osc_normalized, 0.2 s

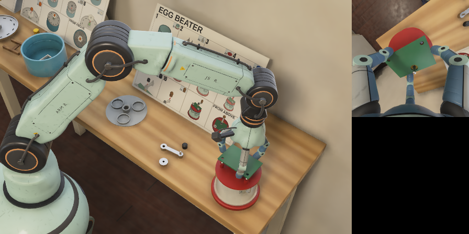R 312 -434 147, -12 1 -99, 86 49 -10, 84, tips 0 -49 147, 48 28 146, -39 22 146. Base. Camera -356 -758 1170, 50 41 -76, 63 -78 0

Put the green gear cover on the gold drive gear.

[-0.005, 0.002, -0.017, -0.002, -0.079, -0.013, 0.02, 0.000, 0.000, 0.000, 0.000, 0.000, 0.000, 0.000, 0.000, 0.000, 0.000, 0.000, 0.000]
